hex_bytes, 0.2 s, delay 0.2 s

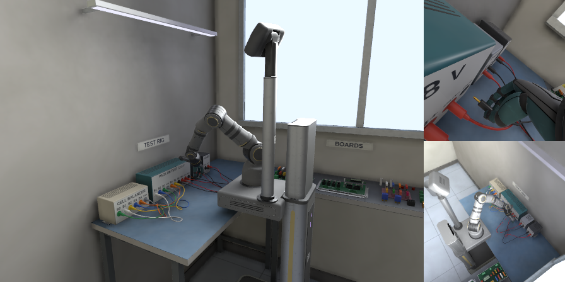R -101 573 1553, -16 99 5, 55 5 84, 6, tips 12 28 104, 20 47 105, 3 46 105. Base. Camera 625, 0 22 98, 100 2 0

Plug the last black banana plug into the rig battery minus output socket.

8558028137F2774841FFF800800800800800800800800800800800800
